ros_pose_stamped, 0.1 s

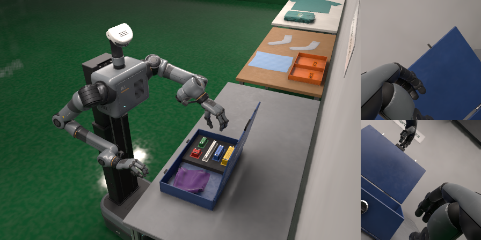R 384 -240 100, 77 14 -63, 62 10 78, 28, tips 17 25 123, 26 69 124, 6 69 124, -13 40 67. L 643 28 352, 22 1 -98, -97 -3 -22, 41, tips 17 -18 124, 26 -75 125, 6 -75 124, -13 -40 67. Base. Camera 1210 -1001 1237, -49 64 -59, 81 59 -2
right_pose: {position: {x: 0.3836, y: -0.2398, z: 0.1003}, orientation: {x: 0.582, y: 0.690, z: 0.331, w: 0.276}}
right_gripper: {position: 0.0278}
right_thumb: {thumb_x: 0.0169, thumb_y: 0.0247, thumb_z: 0.1233}
right_index: {index_x: 0.0255, index_y: 0.0690, index_z: 0.1244}
right_middle: {middle_x: 0.0056, middle_y: 0.0691, middle_z: 0.1244}
right_ring: {ring_x: -0.0131, ring_y: 0.0404, ring_z: 0.0666}
left_pose: {position: {x: 0.6430, y: 0.0280, z: 0.3518}, orientation: {x: -0.714, y: 0.692, z: -0.075, w: 0.082}}
left_gripper: {position: 0.0405}
left_thumb: {thumb_x: 0.0170, thumb_y: -0.0182, thumb_z: 0.1238}
left_index: {index_x: 0.0261, index_y: -0.0755, index_z: 0.1248}
left_middle: {middle_x: 0.0056, middle_y: -0.0751, middle_z: 0.1244}
left_ring: {ring_x: -0.0131, ring_y: -0.0400, ring_z: 0.0670}
base: {forward: 0.0000, left: 0.0000, turn_left: 0.000}

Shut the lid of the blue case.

right_pose: {position: {x: 0.3836, y: -0.2400, z: 0.1006}, orientation: {x: 0.582, y: 0.690, z: 0.331, w: 0.276}}
right_thumb: {thumb_x: 0.0173, thumb_y: 0.0246, thumb_z: 0.1234}
right_index: {index_x: 0.0254, index_y: 0.0686, index_z: 0.1242}
right_ring: {ring_x: -0.0133, ring_y: 0.0412, ring_z: 0.0663}
left_pose: {position: {x: 0.6759, y: 0.0447, z: 0.3872}, orientation: {x: -0.726, y: 0.671, z: -0.097, w: 0.113}}
left_gripper: {position: 0.0404}
left_thumb: {thumb_x: 0.0171, thumb_y: -0.0181, thumb_z: 0.1238}
left_index: {index_x: 0.0259, index_y: -0.0751, index_z: 0.1254}
left_middle: {middle_x: 0.0056, middle_y: -0.0748, middle_z: 0.1250}
left_ring: {ring_x: -0.0133, ring_y: -0.0400, ring_z: 0.0671}
